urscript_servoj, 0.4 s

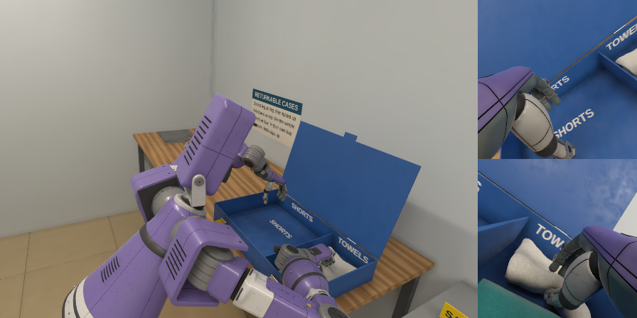R joints 97 49 -87 125 -3 -75 88, 576 -120 44, 53 0 -85, 85 1 53, 26, tips 15 26 125, 24 67 126, 6 67 125, -10 40 65. L joints 136 52 -84 121 70 -85 67, 520 141 192, 0 0 -100, -100 5 0, 62, tips 15 -9 125, 21 -85 125, 4 -85 125, -13 -86 121. Torso joints 319. Base. Camera -162 -718 789, 47 80 -37, 87 -48 6
servoj([1.6913, 0.8497, -1.5113, 2.1730, -0.0610, -1.3153, 1.5432]) # right
rq_move(187) # right
set_thumb([0.015, 0.026, 0.125]) # right
set_index([0.024, 0.067, 0.126]) # right
set_middle([0.006, 0.067, 0.125]) # right
set_ring([-0.010, 0.040, 0.065]) # right
servoj([2.3725, 0.8990, -1.4707, 2.1080, 1.2279, -1.4759, 1.1695]) # left
rq_move(91) # left
set_thumb([0.015, -0.009, 0.125]) # left
set_index([0.021, -0.085, 0.125]) # left
set_middle([0.004, -0.085, 0.125]) # left
set_ring([-0.013, -0.086, 0.121]) # left
set_torso([0.319])
set_base([0.000, 0.000, 0.0000])

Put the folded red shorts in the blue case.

servoj([1.7418, 0.8688, -1.4691, 2.2452, 0.1263, -1.3779, 1.4780]) # right
rq_move(152) # right
set_thumb([0.015, 0.020, 0.125]) # right
set_index([0.024, 0.074, 0.126]) # right
set_middle([0.006, 0.074, 0.125]) # right
set_ring([-0.010, 0.040, 0.066]) # right
set_thumb([0.015, -0.008, 0.125]) # left
set_base([0.000, 0.000, -0.0002])
